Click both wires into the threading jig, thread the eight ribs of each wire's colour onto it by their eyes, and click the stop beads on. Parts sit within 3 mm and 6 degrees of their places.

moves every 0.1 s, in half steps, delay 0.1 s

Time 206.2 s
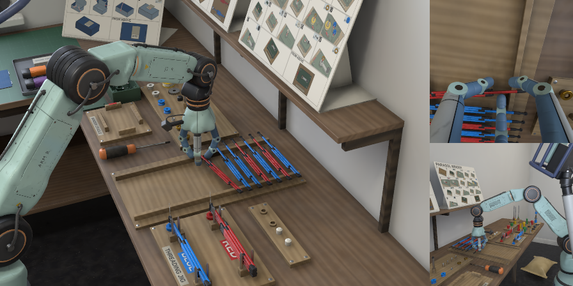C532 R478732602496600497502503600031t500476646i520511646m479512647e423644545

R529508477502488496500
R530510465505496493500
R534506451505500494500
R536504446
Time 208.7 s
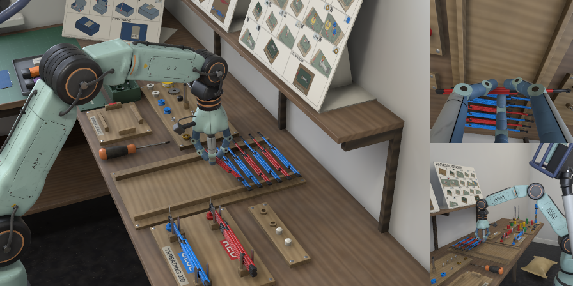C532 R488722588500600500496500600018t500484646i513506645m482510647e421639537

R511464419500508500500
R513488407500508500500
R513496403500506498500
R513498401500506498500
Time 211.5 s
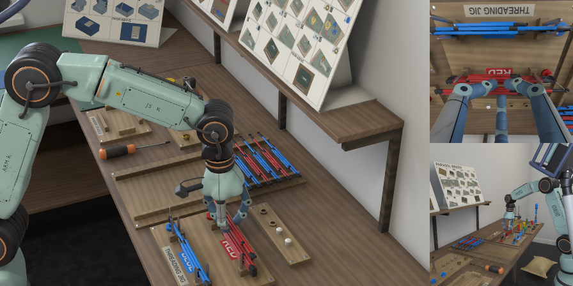C532 R497720518506600502514497599018t500484646i513506646m482510647e412630517

hold
hold
R500504498502500500500i495501498
R500508498
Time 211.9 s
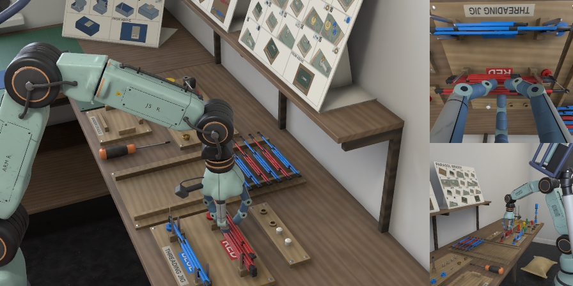C532 R497720518506600502514497599019t500483646i513507646m482510647e411630517

R500514500502500500500t500503499i496498498m507496497
R500520500
R500522498
R500522498i496500498
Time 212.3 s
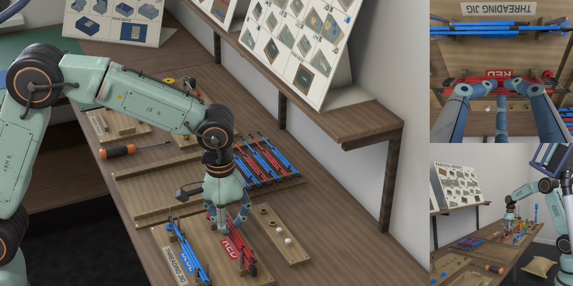C532 R497722518505600504514496599018t500484646i513506646m482510647e413630517

R500516500
R500510500
R500506500
hold
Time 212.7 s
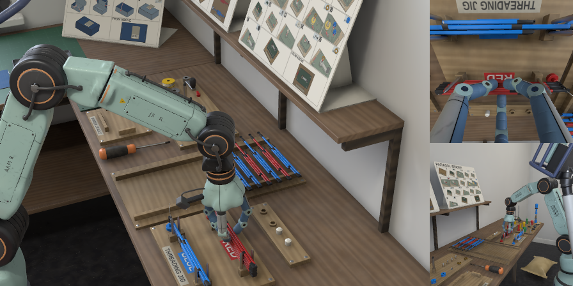C532 R497727518505600504514496599017t500484646i512505645m482511647e414631517

hold
Rt500501499i497501499m505496498
Ri499500500m502499500
R500500500t500499500i501501500m499501500
Rt500497500i503502500m497502500
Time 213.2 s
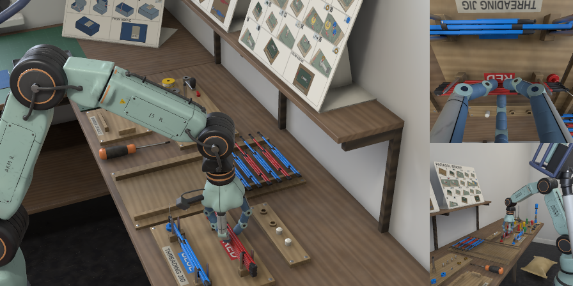C532 R497727518506600504514496599018t500484646i512505645m482511647e414631517

Rt500494500i505503500m496502499
Rt500493501i507505501m496502500
Ri505505501m499500500
Rm501499500
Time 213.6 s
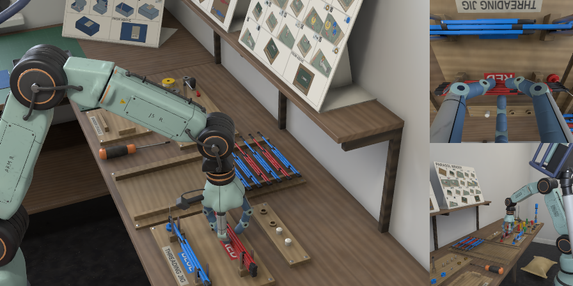C532 R497727518505600504514496599028t500479646i517508645m478513647e414631517

Ri502502501
hold
R500496500
R500476500
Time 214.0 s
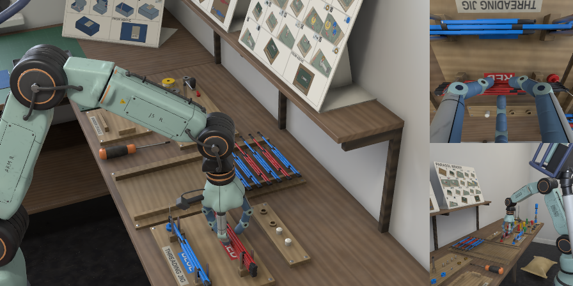C532 R497727518505600504514496599032t500476647i520511647m479512647e414631517

R500454504
R501438524
R503436549
R503458577500500502500
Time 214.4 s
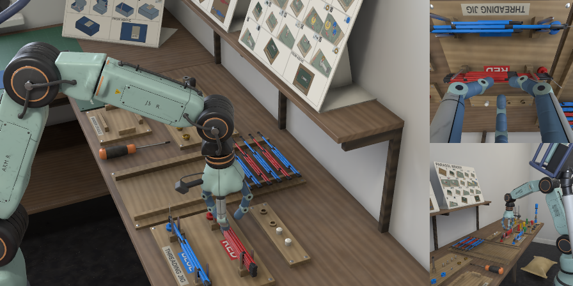C532 R497718520506600503514496599032t500476647i521511647m479512647e411629517

R505486597
R506500605500498504500
R506502607
R506502607500500502500
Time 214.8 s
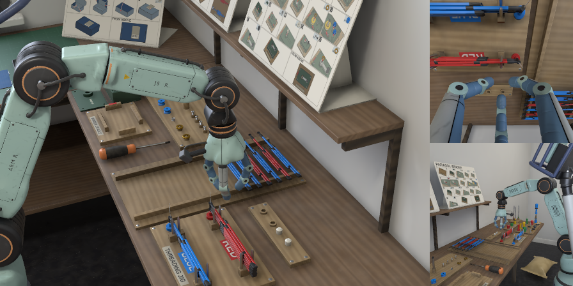C532 R498713542504600502514497599032t500476647i521511647m479512647e413630520

R504502609500500502500
R504502609
R504502607500498502500
R506504607
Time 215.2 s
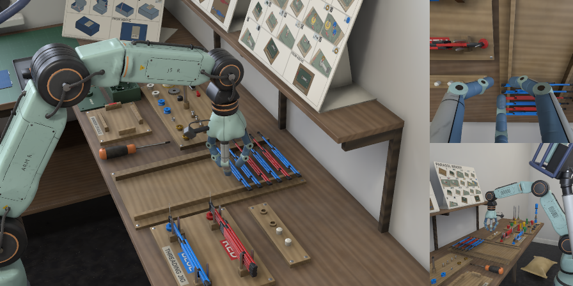C532 R499713565502600501514499599032t500476647i521511647m479512647e419635527

R506508605500500502500
R503520595
R503532581502500502500
R504530557
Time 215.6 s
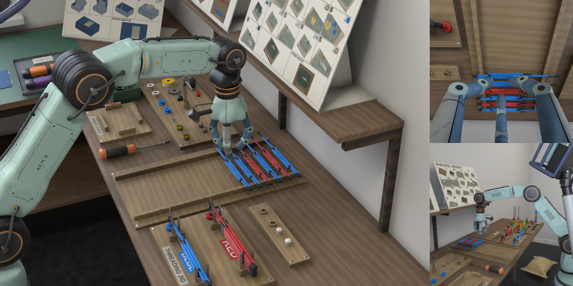C532 R499716587501600499513501599032t500476647i521511647m479512647e427643538

R502524538
R500512518
hold
hold
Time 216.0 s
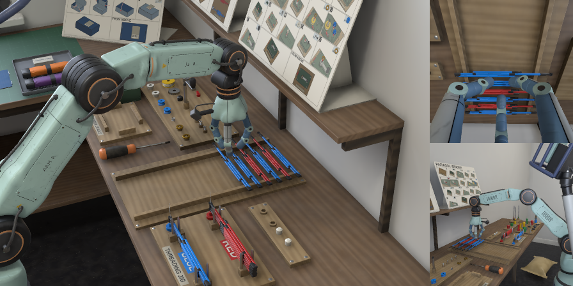C532 R500720594500600500513500599032t500476647i521511647m479512647e430648543

R488514519500500502500
R475528539498500504500
R468536551498500504500
R466536552500500504500
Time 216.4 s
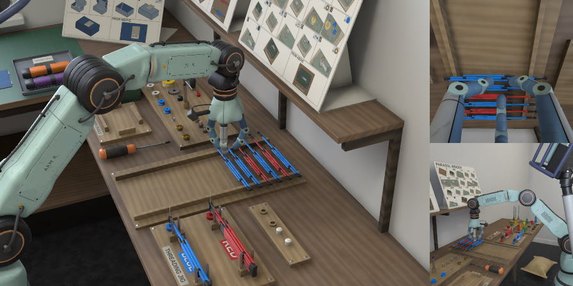C532 R496724600498600499513501599032t500476647i521511647m479512647e430649545

R471532543500500504500
R480524532498500504500
R490520517
R492518503
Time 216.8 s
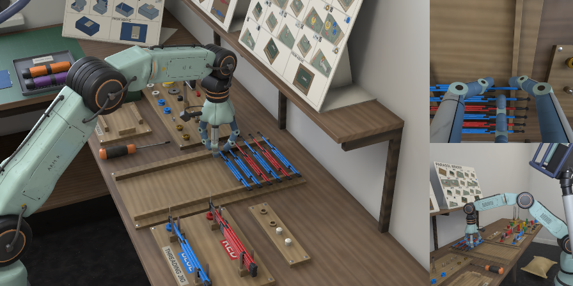C532 R491730607496600498513503599032t500476647i521511647m479512647e431653551

R472510485502488500500
R453502473502476500500
R473498475500476500500
R510500483500480500500
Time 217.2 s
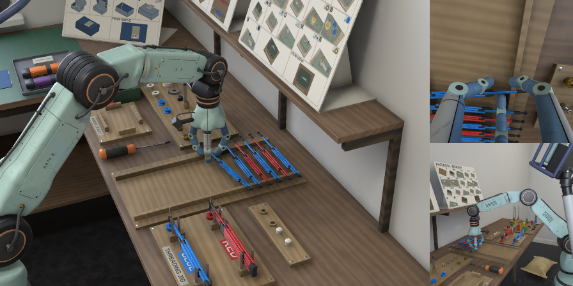C532 R484732604496600498502502600032t500476647i521511647m479512647e427648548

R529508477502488496500
R530510463505496493500
R534508450
R534504446
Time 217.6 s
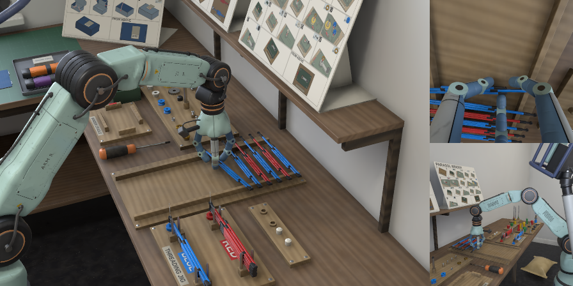C532 R490733598499600500495500600032t500476647i521511647m479512647e427647545

R524502464
hold
hold
hold
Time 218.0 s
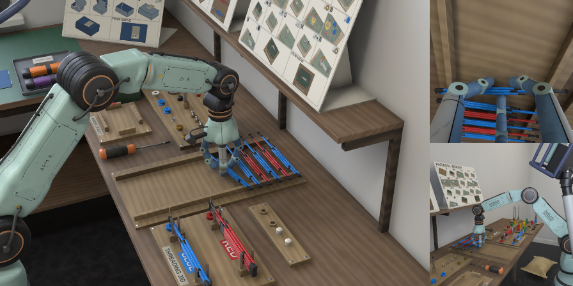C532 R494734592500600500495500600032t500476647i521511647m479512647e428646542

Rt500505500i495498500m505497500
hold
Rt500505500i495497500m505497500
Rt500505500i495497500m501500500
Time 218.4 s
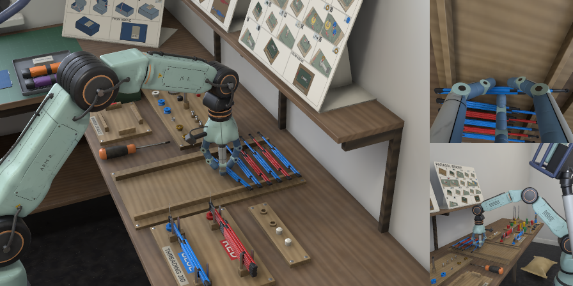C532 R494734592500600500495500600024t500480647i517510647m482510647e428646542

Rt500506500i499500500
Rt500506499
Rt500502499i497499499m504497498
Rt500503498i493496497m509494496
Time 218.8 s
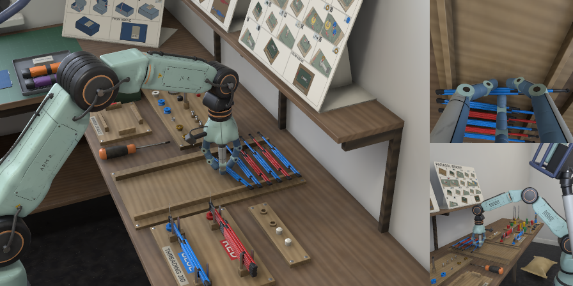C532 R494734592500600500495500600021t500485647i516509647m481512648e428646542

R500498500t500503498i492495497m510493496
R500488500t500504498i494498497m509494496
R500472498500500498500i495501499m508495497
R498450498i496502499
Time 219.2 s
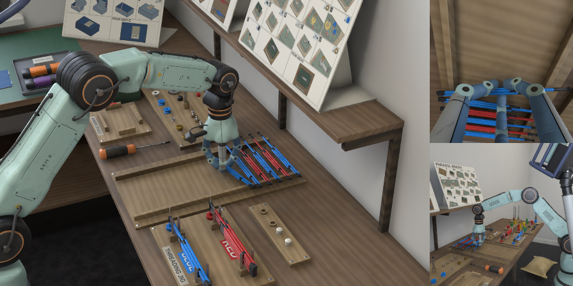C532 R494733592500600500495500600016t500485646i512505646m482511647e428646542

R499432494i496503499
R495424473500502500500
R490428451500506500500m508494496
R482450426500506498500
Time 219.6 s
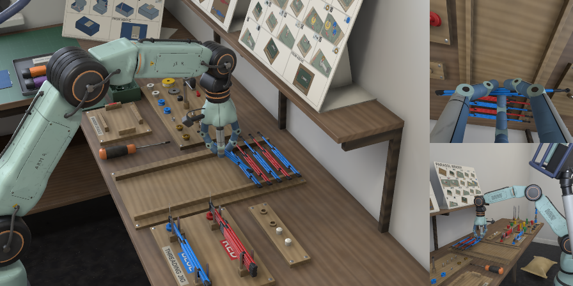C532 R493718588501600500496500600017t500486646i512506646m482511648e424642539

R476478409500506498500
R475494403500506500500
R475498399500506500500
R477498399500506498500
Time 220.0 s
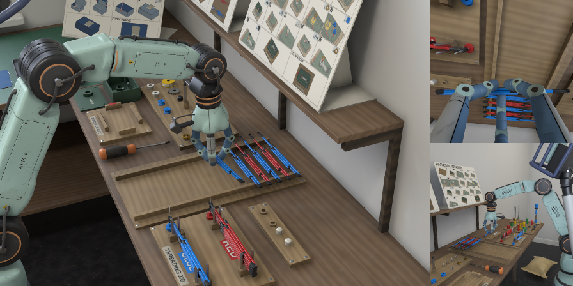C532 R488713568502600501501499600017t500486646i512506646m482511648e414633528

R475498401500506498500
R475500399498506500500
R475500399498508500500i496502499m508493495
R477498399500508498500
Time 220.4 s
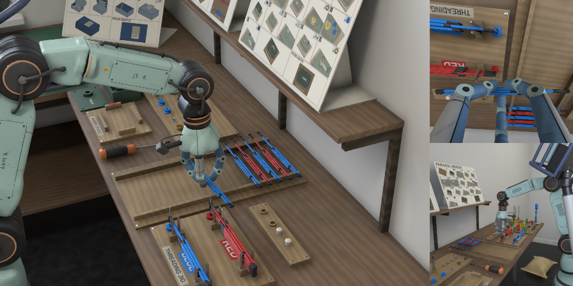C532 R483713546503600502506498600017t500486646i512506646m482511648e403627520

R475498399500506498500i495498498m509495496
R475504399498506500500
R477510401498506500500
R480514413498506498500
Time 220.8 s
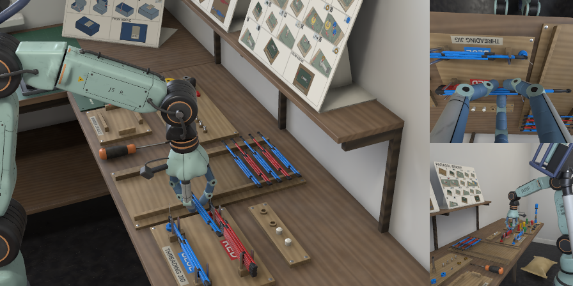C532 R478713524505600503511497599016t500486646i512505645m482511647e394624517

R482516426498506498500
R488516446
R494512467
R496506485i496501499m508495497
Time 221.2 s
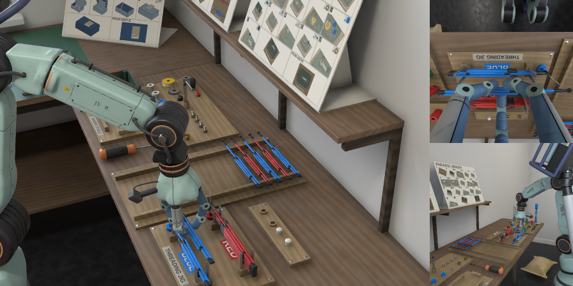C532 R475717510506600503514496599016t500486646i512504645m482511647e390623518

hold
hold
R502500500
hold
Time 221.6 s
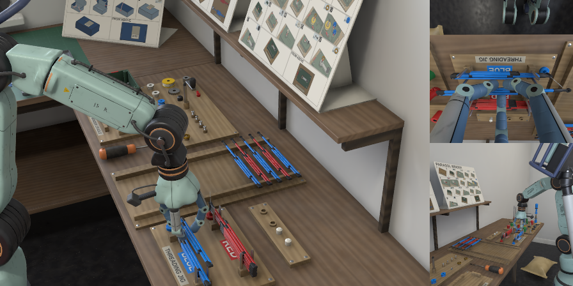C532 R474717509506600502514497599016t500486646i512505645m482511647e390623518

hold
R500502498i495502498m508494496
R502504498502500502500
R502506498
R502508500
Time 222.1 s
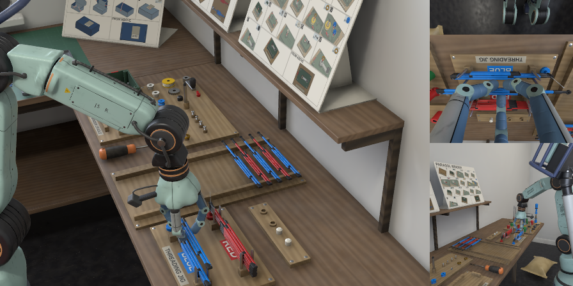C532 R474718509506600502514497599016t500486646i511505645m481510647e391624518

R500508500i497499499m509496497
R500508500
R500510500
R500510500
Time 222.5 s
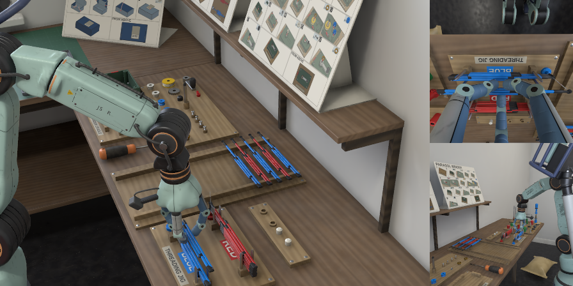C532 R475719509505600503514496599016t500486646i512505645m482511648e392624517

R500506500i495501498m508494496
hold
hold
R500494500
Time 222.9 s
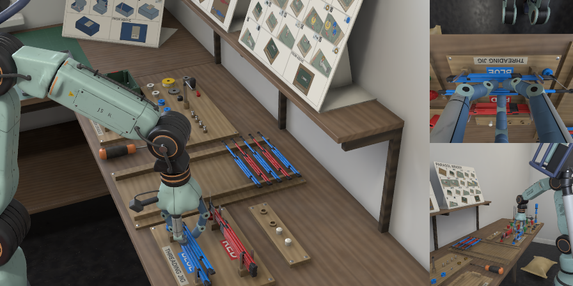C532 R475721509505600503514496599016t500486646i512504645m482510647e393624517

R500486500
hold
R500496500
hold
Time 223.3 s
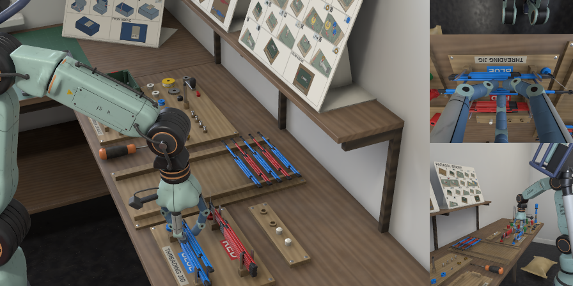C532 R475719509505600503514496599016t500486646i511504645m482510647e392624518

hold
R500496500494500497500
R500492502491500495500
R500496502
R500504500
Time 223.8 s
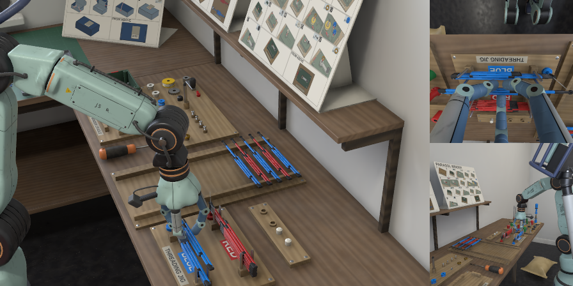C532 R475718509507600499514500599016t500486646i511504645m482510647e390623518

R500508500i495502499m507494496
R500508500
R500510500
R500510500i497499499m509496497
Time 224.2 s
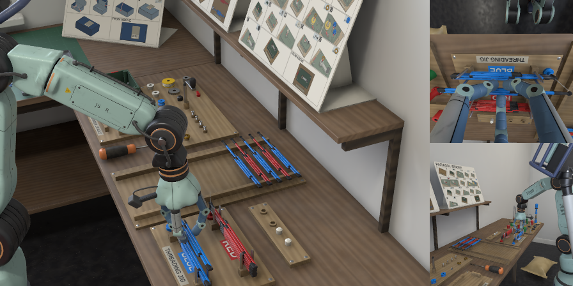C532 R475719509507600499514500599016t500486646i511505645m481510647e391623517

R500506500
R500502500
hold
hold
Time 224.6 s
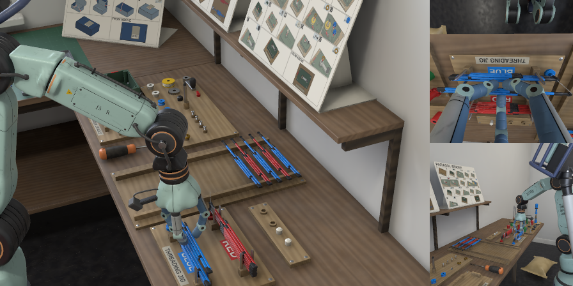C532 R475721509507600499514500599016t500486646i511504645m481510648e391624517

R500494500
R500486500
R500484500
R500486500
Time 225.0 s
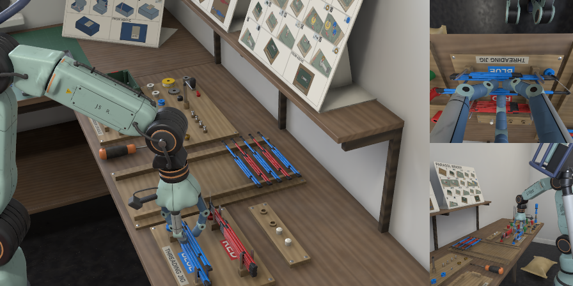C532 R475720509507600499514500599015t500486646i511504645m481510648e391623517

R500490500
hold
R500500500
hold
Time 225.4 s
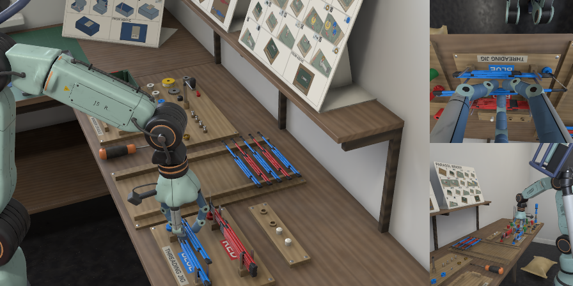C532 R475717509507600499514500599015t500486646i511504645m481511648e390623518

hold
R500492500
R498488500502500500500
R496502496510500503500
R493518491515500508500
